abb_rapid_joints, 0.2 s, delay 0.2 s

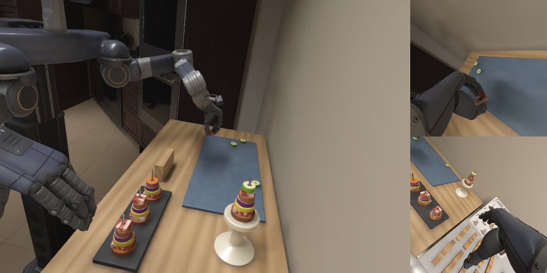R joints 76 81 -42 82 90 -102 -24, 443 -433 273, -1 1 -100, 88 48 0, 96, tips 15 -12 123, 21 106 124, 4 106 125, -13 107 122, -28 104 102. L joints 46 100 -93 101 67 -103 117, 493 277 145, 0 0 -100, -43 -90 0, 23, tips 15 -27 124, 23 -65 125, 6 -66 126, -10 -43 56, -22 -42 51. Torso joints 584. Base. Camera 717 -625 542, -24 88 -42, 94 32 12
T_ROB_R: MoveAbsJ [75.7,81.4,-42.2,82.3,90.2,-102.3,-23.9], vmax, fine, tool0;
T_ROB_R: g_MoveTo 96.0;
T_ROB_R: Set_thumb [14.9,-12.0,123.1];
T_ROB_R: Set_index [21.1,105.6,124.2];
T_ROB_R: Set_middle [3.9,106.3,125.3];
T_ROB_R: Set_ring [-12.5,106.7,121.6];
T_ROB_R: Set_little [-28.1,104.4,102.2];
T_ROB_L: MoveAbsJ [45.8,100.4,-92.5,101.1,66.9,-103.5,116.7], vmax, fine, tool0;
T_ROB_L: g_MoveTo 23.5;
T_ROB_L: Set_thumb [15.2,-26.9,124.5];
T_ROB_L: Set_index [23.5,-65.3,125.4];
T_ROB_L: Set_middle [6.1,-65.6,125.7];
T_ROB_L: Set_ring [-10.1,-43.0,55.6];
T_ROB_L: Set_little [-22.0,-41.9,50.5];
Set_torso [583.6];
Set_base [0.0,0.0,0.0];

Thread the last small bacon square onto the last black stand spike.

T_ROB_R: MoveAbsJ [75.7,81.5,-42.1,82.2,90.3,-102.4,-23.9], vmax, fine, tool0;
T_ROB_L: MoveAbsJ [37.0,104.1,-90.6,108.4,70.2,-101.9,116.0], vmax, fine, tool0;
T_ROB_L: g_MoveTo 8.7;
T_ROB_L: Set_thumb [16.0,-36.5,122.2];
T_ROB_L: Set_index [22.7,-59.4,123.8];
T_ROB_L: Set_middle [5.7,-60.8,123.6];
T_ROB_L: Set_ring [-10.4,-42.6,55.7];
T_ROB_L: Set_little [-21.3,-41.2,51.1];
Set_torso [582.8];
Set_base [-0.1,-0.1,0.0];
